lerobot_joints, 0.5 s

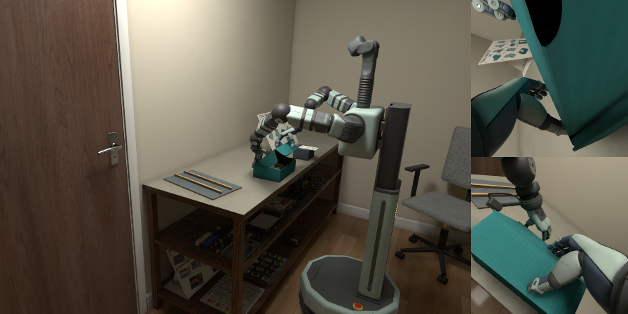R joints 112 28 76 126 65 23 10, 447 -29 944, -4 28 -96, 100 4 -3, 72, tips 12 -4 104, 17 81 105, 4 82 105, -11 83 102. L joints 105 18 42 78 8 -19 -103, 587 47 838, 25 2 -97, -9 100 0, 75, tips 13 4 105, 18 -84 105, 3 -83 105, -11 -84 102. Torso joints 701. Base. Camera -178 1650 1413, 47 -83 -29, -87 -50 2
{"right_j1.pos": 111.9, "right_j2.pos": 28.4, "right_j3.pos": 75.9, "right_j4.pos": 126.2, "right_j5.pos": 64.7, "right_j6.pos": 23.4, "right_j7.pos": 9.6, "right_grip.pos": 90, "right_thumb_x.pos": 12.2, "right_thumb_y.pos": -3.6, "right_thumb_z.pos": 104.3, "right_index_x.pos": 17.5, "right_index_y.pos": 81.0, "right_index_z.pos": 105.3, "right_middle_x.pos": 3.6, "right_middle_y.pos": 81.6, "right_middle_z.pos": 105.0, "right_ring_x.pos": -10.8, "right_ring_y.pos": 82.5, "right_ring_z.pos": 102.3, "left_j1.pos": 104.7, "left_j2.pos": 18.3, "left_j3.pos": 42.4, "left_j4.pos": 78.3, "left_j5.pos": 7.5, "left_j6.pos": -19.3, "left_j7.pos": -102.8, "left_grip.pos": 93, "left_thumb_x.pos": 13.3, "left_thumb_y.pos": 4.5, "left_thumb_z.pos": 104.7, "left_index_x.pos": 17.8, "left_index_y.pos": -83.8, "left_index_z.pos": 105.3, "left_middle_x.pos": 3.0, "left_middle_y.pos": -83.1, "left_middle_z.pos": 105.0, "left_ring_x.pos": -10.6, "left_ring_y.pos": -83.7, "left_ring_z.pos": 102.5, "t1.pos": 701.2, "forward.pos": 0.0, "left.pos": 0.0, "turn_left.pos": 0.0}

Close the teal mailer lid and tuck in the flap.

{"right_j1.pos": 107.6, "right_j2.pos": 26.4, "right_j3.pos": 73.8, "right_j4.pos": 115.9, "right_j5.pos": 59.7, "right_j6.pos": 21.4, "right_j7.pos": 1.1, "right_grip.pos": 76, "right_thumb_x.pos": 13.6, "right_thumb_y.pos": -2.1, "right_thumb_z.pos": 104.9, "right_index_x.pos": 17.5, "right_index_y.pos": 80.7, "right_index_z.pos": 105.3, "right_middle_x.pos": 3.7, "right_middle_y.pos": 81.5, "right_middle_z.pos": 105.1, "right_ring_x.pos": -10.9, "right_ring_y.pos": 81.9, "right_ring_z.pos": 102.2, "left_j1.pos": 104.6, "left_j2.pos": 18.3, "left_j3.pos": 42.4, "left_j4.pos": 78.0, "left_j5.pos": 7.5, "left_j6.pos": -19.5, "left_j7.pos": -102.8, "left_grip.pos": 94, "left_thumb_x.pos": 13.0, "left_thumb_y.pos": 4.5, "left_thumb_z.pos": 104.4, "left_index_x.pos": 17.9, "left_index_y.pos": -82.9, "left_index_z.pos": 105.4, "left_middle_x.pos": 3.1, "left_middle_y.pos": -82.8, "left_middle_z.pos": 105.0, "left_ring_x.pos": -10.6, "left_ring_y.pos": -83.3, "left_ring_z.pos": 102.4, "t1.pos": 701.2, "forward.pos": 0.0, "left.pos": 0.1, "turn_left.pos": 0.0}
